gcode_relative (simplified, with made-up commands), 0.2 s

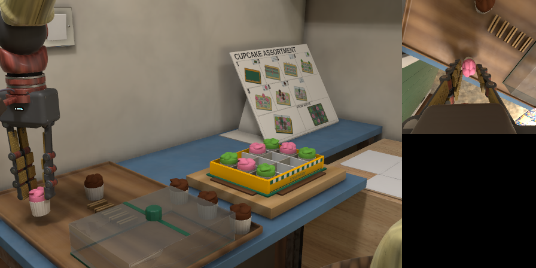R 672 -338 81, 0 0 -100, -99 -11 0, 32. Camera 125 243 393, 35 -89 -28, -93 -36 0

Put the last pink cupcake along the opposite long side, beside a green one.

G91 G1 X-19.6 Y-15.3 Z33.8 A0.0 B0.0 C0.0 S29.5
